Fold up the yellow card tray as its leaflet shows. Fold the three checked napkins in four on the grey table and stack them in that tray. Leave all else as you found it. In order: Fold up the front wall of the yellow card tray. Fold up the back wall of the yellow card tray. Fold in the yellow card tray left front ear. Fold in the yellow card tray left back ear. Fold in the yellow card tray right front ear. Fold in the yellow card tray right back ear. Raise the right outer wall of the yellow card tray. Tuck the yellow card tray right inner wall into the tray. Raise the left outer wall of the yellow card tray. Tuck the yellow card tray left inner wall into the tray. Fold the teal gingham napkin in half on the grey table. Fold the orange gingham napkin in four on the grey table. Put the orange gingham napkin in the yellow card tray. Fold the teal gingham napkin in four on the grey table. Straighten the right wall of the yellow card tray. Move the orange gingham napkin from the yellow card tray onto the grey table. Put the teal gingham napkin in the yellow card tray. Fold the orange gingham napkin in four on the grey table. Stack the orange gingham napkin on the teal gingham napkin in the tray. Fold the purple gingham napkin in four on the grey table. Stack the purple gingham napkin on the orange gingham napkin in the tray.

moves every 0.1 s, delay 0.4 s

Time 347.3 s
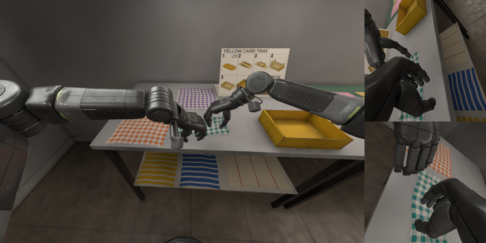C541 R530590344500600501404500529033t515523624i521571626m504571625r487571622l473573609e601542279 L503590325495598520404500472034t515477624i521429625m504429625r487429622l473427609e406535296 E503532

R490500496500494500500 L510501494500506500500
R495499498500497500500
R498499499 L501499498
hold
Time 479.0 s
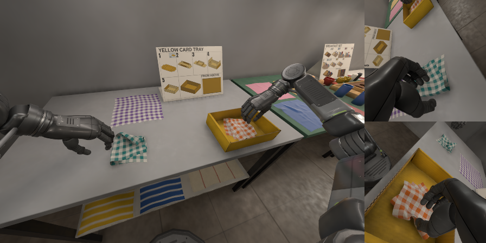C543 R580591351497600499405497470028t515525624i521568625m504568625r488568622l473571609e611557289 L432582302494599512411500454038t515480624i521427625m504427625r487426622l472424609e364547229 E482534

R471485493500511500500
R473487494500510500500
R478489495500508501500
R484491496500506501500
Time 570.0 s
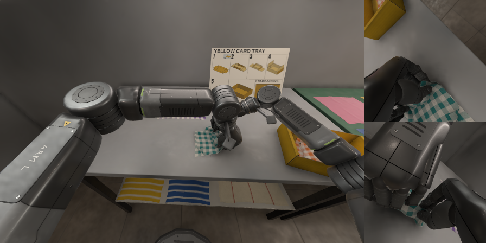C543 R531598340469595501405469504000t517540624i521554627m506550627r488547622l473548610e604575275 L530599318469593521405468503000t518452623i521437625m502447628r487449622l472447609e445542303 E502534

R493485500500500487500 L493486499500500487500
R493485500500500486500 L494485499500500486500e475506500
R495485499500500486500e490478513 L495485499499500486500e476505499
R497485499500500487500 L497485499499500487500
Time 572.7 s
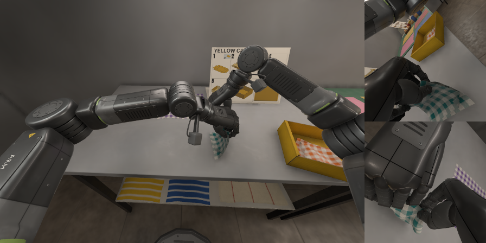C543 R533582338527596499404527504000t517540624i521554627m506550627r488547622l473548610e592552287 L531583317525595520403525503000t518452623i521437625m502448628r487449622l472447609e419552302 E502534

R499499489 L499499488
R499499489 L499499489
R499499489 L499499489
R500500489e506499496 L499499488
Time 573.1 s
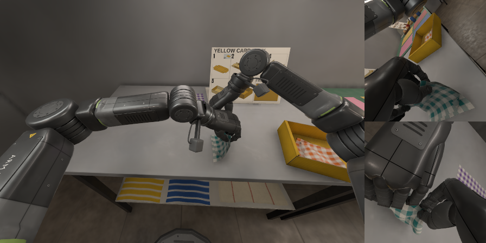C543 R533583335527596499404527504000t517540624i521554627m506550627r488547622l473548610e595553286 L532583313525595520403525503000t518452623i521437625m502448628r487449622l472447609e419552302 E502534

R500500489e506498496 L499499488e499496500
R499499490 L499499490
R499499492 L499499492
R499499495 L499499494
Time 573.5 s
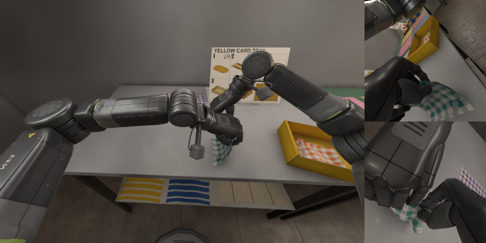C543 R533583331527596499404527504000t517540624i521554627m506550627r488547622l473548610e597554284 L532584309525595520403525503000t518452623i521437625m502448628r487449622l472447609e419552302 E502534

hold
R499499498
hold
hold
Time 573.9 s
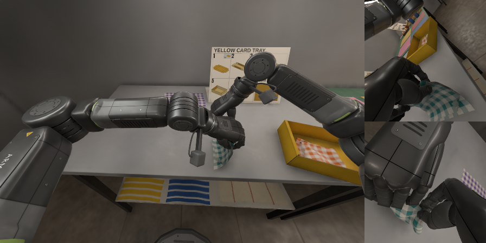C543 R533583327527596499404527504000t517540624i521554627m506550627r488547622l473548610e599553283 L532584306525595520403525503000t518452623i521437625m502448628r487449622l472447609e419550302 E502534

R501501500500500498500 L501500499500500498500
R504503501500500496500 L503502500500500495500
R506505502500500493500 L506505501500500492500
R508506503500500491500 L507506502500500491500
R509507503500499489500 L509508502500500489500
R510508504500499489500 L510508503499500489500
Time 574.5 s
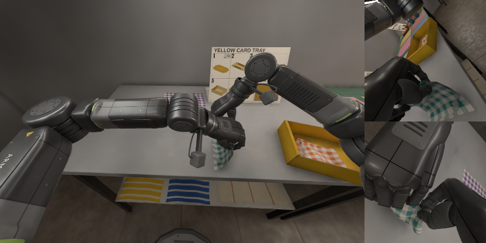C543 R533583327527596499404527504000t517540624i521554627m506550627r488547622l473548610e599553283 L532584306526595520403525503000t518452623i521437625m502448628r487449622l472447609e419551302 E502534

R510509503500500490500 L510509503499500490500
R511509503500500492500 L511509503500499492500
R512509503500500495500 L511510502500499495500
R512509503500500497500 L512509502500500497500
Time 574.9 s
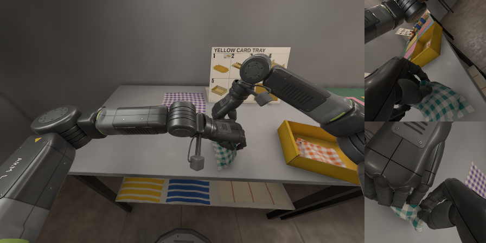C543 R536585328536593499407536504000t517540624i521554627m506550627r488547622l473548610e598552284 L535586307535592519406535503000t518452623i521437625m502448628r487449622l472447609e418558302 E502534

R512509503500500498500 L512509502500500498500
R512509503 L512510502500500498500
R512509503 L511509502
R511509503500500501500 L511509502500500501500
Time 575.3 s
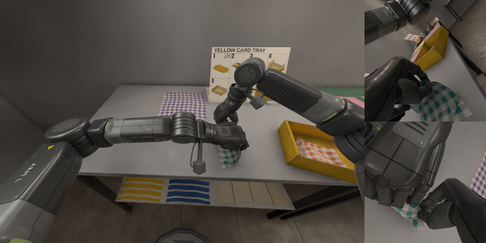C543 R542589329548588499412548503000t517540624i521554627m506550627r488547622l473548610e597552284 L541590308546587519412547502000t518452623i521437625m502448628r487449622l472447609e419567301 E502534

R511508503500500504500 L511509502501500505500
R511507502501500506500 L510508501501500507500
R509505502501500506500 L508506501500500506500
R506504501501500505500 L506504500500500505500
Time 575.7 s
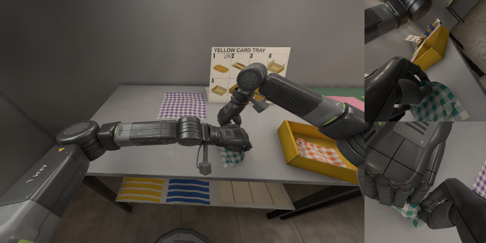C543 R546593331549587498413549503000t517540624i521554627m506550627r488547622l473548610e599554283 L545594310548586519413548503000t518452623i521437625m502448628r487449622l472447609e423570301 E502534

R502502501 L502502500
L500500499
hold
hold
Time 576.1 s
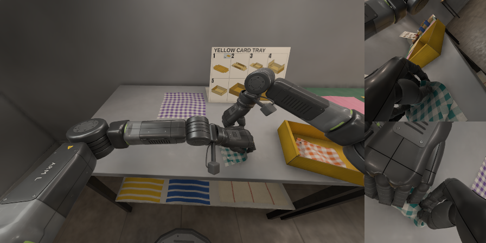C543 R551597332544590498410544504000t517540624i521554627m506550627r488547622l473548610e603556280 L549598311542589519409542503000t518452623i521437625m502448628r487449622l472447609e429568302 E502534

R500498499500500503500 L501499498500499502500
R502498499500500505500 L502499498500499505500
R504499500500500508500 L504499499500500508500e513483503
R505499500501500510500 L505499499501500510500e517478503
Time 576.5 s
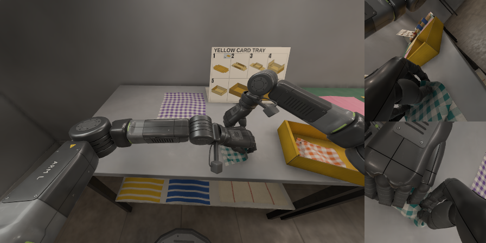C543 R552598332541591499409542504000t517540624i521554627m506550627r488547622l473548610e604557279 L550599311540590519408540503000t518452623i521437625m502448628r487449622l472447609e431567303 E502534

R506499499501500512500 L506499498501500512500
R506498499501500513500 L506500497500500513500
R507499499501499514500 L507500498500500513500
R508500499501500513500 L508500499501500513500
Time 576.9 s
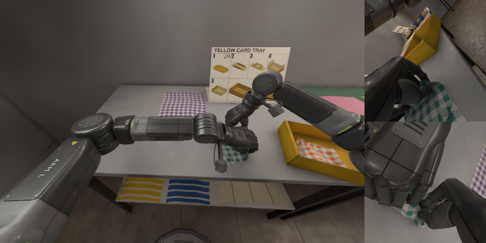C543 R553598332534594498406534504000t517540624i521554627m506550627r488547622l473548610e605558277 L552599311533592519406533503000t518452623i521437625m502448628r487449622l472447609e434565303 E502534

R509501499501500513500 L508500499501500513500
R508500499500500512500e509504489 L508500498500500512500
R507500500500500510500 L507501498500500510500
R504499500501500507500 L505501498500500507500
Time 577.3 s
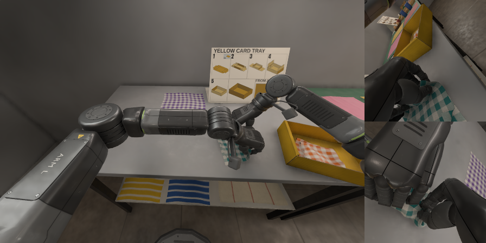C543 R555598332517599500402517504000t517540624i521554627m506550627r488547622l473548610e610561272 L554600311517597520401516503000t518452623i521437625m502448628r487449622l472447609e442557304 E502534

R502499500501500504500
hold
hold
hold
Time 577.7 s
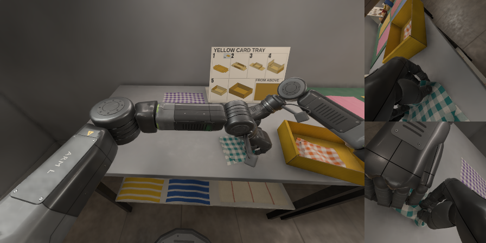C543 R558599332504600500400504504000t517540624i521554627m506550627r488547622l473548610e613563267 L556600311503598520400503503000t518452623i521437625m502448628r487449622l472447609e452552303 E502534

hold
R500498499t502531483i498479490m499490493r499502500l499503500 L500498499t501473485i500515495m503513493r500498500l500498500
R500497499t500512494i499495497m498504498r499508500l498508501 L501498499t499494495i500505498m502499497r500489501l498490501
R500497499t498487500i500513499m499518499r499523500l498522501 Lt497520501i500493500m501485498r500484500l499482501
Rt498478501i500519499m500521501r500525500l500522500 Lt497527502i500489501m501481499r501482500l500480500
Rt498475501i500520499m501516499r501517500l501515499 L499498499t497531502i500488501m502482499r501489499
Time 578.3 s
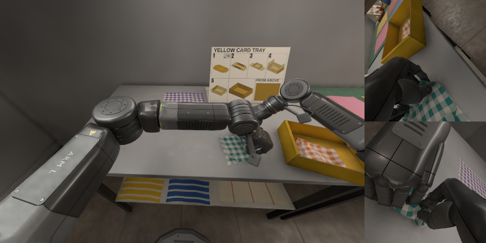C543 R559599332501600500400501504000t517540624i521554627m506550627r488547622l473548610e614564266 L557600311500598520400500503000t518452623i521437625m502447628r487449622l472447609e454551302 E502534

Rt499486500i500511499m500510499r501508500l502507499 Lt499516500i500494500r500491499l501493499
Rt500496500i500503500l501505499 Lt500505500i500499500m501496499
R499498499 L499499499
Lm500501500
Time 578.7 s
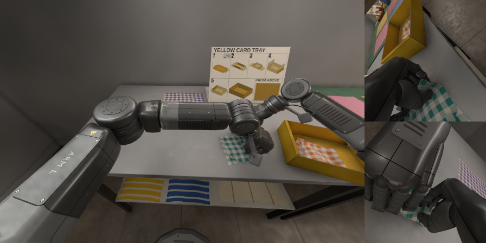C543 R559599332500600500400500504008t516537623i521559626m504560626r487562622l470563611e614564266 L557600311500598520400500503008t517459623i521434624m503439626r487437622l471434611e455551302 E502534

Rt500501500
hold
hold
hold
